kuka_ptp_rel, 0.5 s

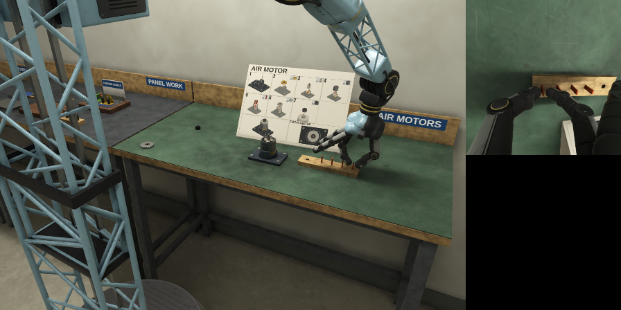R joints 70 96 43 59 -59 50 -116, 576 -561 48, 0 12 -99, -5 99 12, 9, tips 0 -17 176, 30 124 158, 0 15 178, -30 125 157. Torso joints 917. Camera -506 -778 625, 75 47 -47, 53 -85 -2

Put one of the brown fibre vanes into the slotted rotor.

GRIP(0.0)
SET_thumb({thumb_x 0.0, thumb_y 5.9, thumb_z -0.9})
SET_middle({middle_x 0.0, middle_y -7.2, middle_z -1.7})
